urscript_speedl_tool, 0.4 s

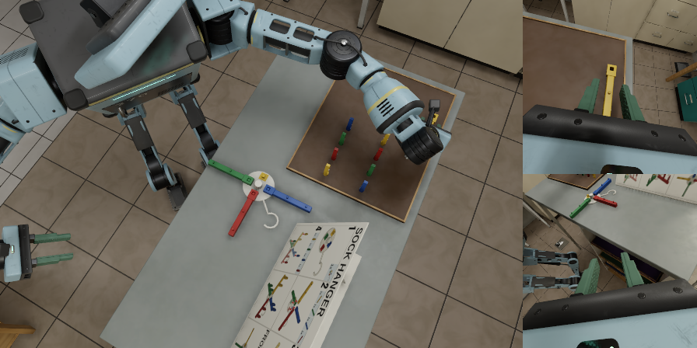R -485 887 197, 78 58 25, 31 0 -95, 37. L 437 980 556, 41 65 64, 85 -2 -53, 35. Base. Camera 1058, -3 92 39, 100 4 0

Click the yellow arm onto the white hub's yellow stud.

speedl(in_tool([0.000, 0.000, 0.000, 0.00, 0.00, 0.00]), a=5) # right
rq_move(169) # right
speedl(in_tool([0.012, 0.006, 0.081, 0.06, 0.05, -0.05]), a=5) # left
rq_move(173) # left
set_base([0.000, 0.000, 0.000])
